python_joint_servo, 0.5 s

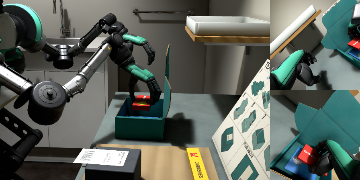R joints 65 12 -55 97 20 -100 59, 561 10 901, 0 0 -100, 100 -9 0, 52, tips 15 14 124, 21 81 126, 4 82 125, -12 82 122, -27 78 109. L joints 38 52 -11 122 48 -77 22, 549 250 983, 24 -5 -97, -95 20 -25, 46, tips 15 -16 124, 21 -77 125, 4 -78 125, -13 -78 121, -28 -80 109. Torso joints 205. Base. Camera 583 -1133 1245, -4 96 -26, 100 5 1
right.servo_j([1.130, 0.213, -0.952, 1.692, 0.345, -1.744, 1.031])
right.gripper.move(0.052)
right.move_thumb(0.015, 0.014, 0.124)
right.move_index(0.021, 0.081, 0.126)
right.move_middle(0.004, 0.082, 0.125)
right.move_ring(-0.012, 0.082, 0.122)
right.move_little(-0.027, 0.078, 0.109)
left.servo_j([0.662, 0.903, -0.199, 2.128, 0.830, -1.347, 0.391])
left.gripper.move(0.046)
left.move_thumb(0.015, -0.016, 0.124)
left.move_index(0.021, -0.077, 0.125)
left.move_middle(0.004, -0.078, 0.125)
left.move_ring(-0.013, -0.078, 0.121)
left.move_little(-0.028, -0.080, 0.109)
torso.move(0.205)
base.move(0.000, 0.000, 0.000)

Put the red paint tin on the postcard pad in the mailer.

right.servo_j([1.089, 0.237, -0.991, 1.682, 0.325, -1.679, 1.058])
right.gripper.move(0.037)
right.move_thumb(0.015, 0.040, 0.119)
right.move_index(0.020, 0.066, 0.124)
right.move_middle(0.004, 0.074, 0.124)
right.move_ring(-0.013, 0.078, 0.121)
left.servo_j([0.660, 0.903, -0.199, 2.128, 0.829, -1.346, 0.391])
left.gripper.move(0.047)
left.move_middle(0.004, -0.077, 0.125)
left.move_ring(-0.013, -0.079, 0.121)
left.move_little(-0.027, -0.080, 0.109)
